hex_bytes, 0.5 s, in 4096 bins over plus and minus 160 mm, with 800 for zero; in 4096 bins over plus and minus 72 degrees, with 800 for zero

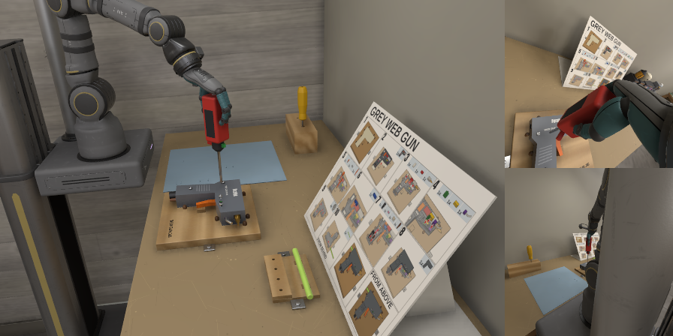R -101 307 947, 2 100 4, 77 1 -63, 36, tips 11 17 104, 17 65 105, 3 66 105. Base. Camera 535, -2 42 91, 100 6 0

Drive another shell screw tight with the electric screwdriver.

6899337F57EF8127FFBE4800800800800800800800800800800800800
